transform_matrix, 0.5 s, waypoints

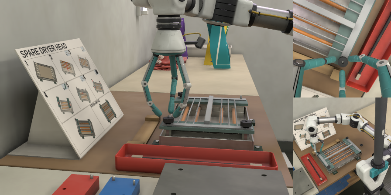R 534 210 83, 0 0 -100, 8 100 0, 34, tips 0 -24 199, 21 12 200, -20 12 200. Camera 368 1149 325, 22 -95 -21, -97 -23 0
matrix: -0.997 0.077 -0.004 0.534 0.077 0.997 0.003 0.210 0.004 0.003 -1.000 0.083; gripper: 0.034; thumb: 0.000 -0.024 0.199; index: 0.021 0.012 0.200; middle: -0.020 0.012 0.200

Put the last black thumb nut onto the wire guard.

matrix: -0.781 -0.625 -0.003 0.506 -0.625 0.781 -0.003 0.088 0.005 0.000 -1.000 0.116; middle: -0.019 0.012 0.200
